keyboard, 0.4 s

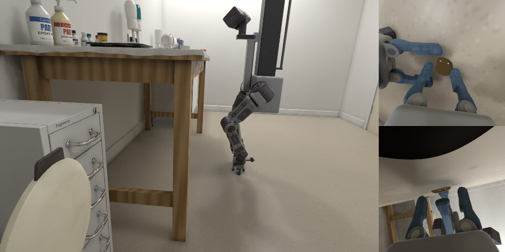R 376 744 1492, -9 55 -83, 99 0 -11, 60. L 373 742 1466, 4 92 38, -9 39 -92, 34. Base. Camera 765, 1 28 96, 100 -3 0

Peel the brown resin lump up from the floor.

R> d1 r1 w8 L> d1 r4 w5 k5 x5
